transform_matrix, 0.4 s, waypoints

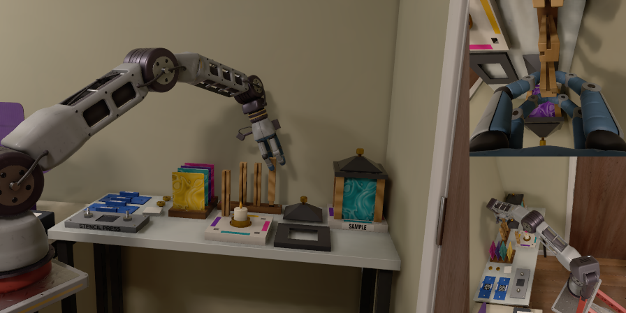R 1059 -178 163, 16 -36 -92, 91 41 0, 15, tips 18 -15 146, 18 16 146, -18 5 142, -18 -5 142. Base. Camera -138 -849 470, 80 56 -20, 57 -82 1
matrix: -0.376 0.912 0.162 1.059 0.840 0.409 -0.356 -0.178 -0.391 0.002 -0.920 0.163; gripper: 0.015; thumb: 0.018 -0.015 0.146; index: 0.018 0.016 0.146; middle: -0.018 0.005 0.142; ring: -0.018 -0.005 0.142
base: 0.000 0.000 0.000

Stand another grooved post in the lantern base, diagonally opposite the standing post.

matrix: -0.363 0.919 0.153 0.925 0.849 0.394 -0.351 -0.231 -0.383 0.003 -0.924 0.180; gripper: 0.000; thumb: 0.018 0.011 0.132; index: 0.018 -0.022 0.124; middle: -0.018 -0.021 0.125; ring: -0.018 0.021 0.125
